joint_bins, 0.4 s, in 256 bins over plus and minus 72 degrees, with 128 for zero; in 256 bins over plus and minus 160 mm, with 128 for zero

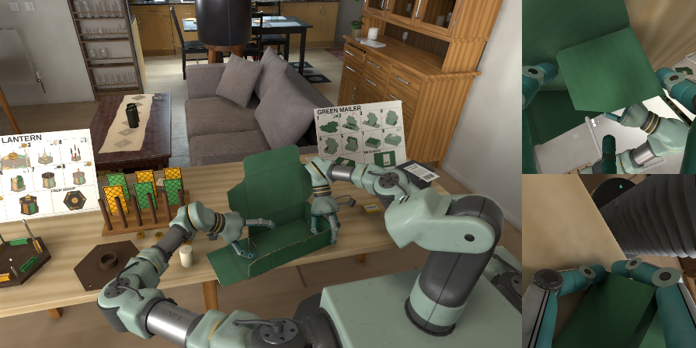R joints 92 1 -125 38 -91 131 42, 512 -94 816, -60 -3 -80, -41 87 27, 11, tips 0 -13 144, 14 3 144, -10 8 142. L joints 65 51 -69 94 -80 62 21, 545 143 863, 16 -81 -57, 98 21 -3, 112, tips 0 61 147, 60 -32 146, -55 -32 147. Torso joints 263. Base. Camera -199 310 1605, 81 -19 -56, -22 -98 1

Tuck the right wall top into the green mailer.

134 145 145 167 128 95 166 0 128 129 127 128 128 128 129 128 127 127 128 128 128 128 127 127 215 128 129 128 126 128 129 128 128 128 128 128 128 128
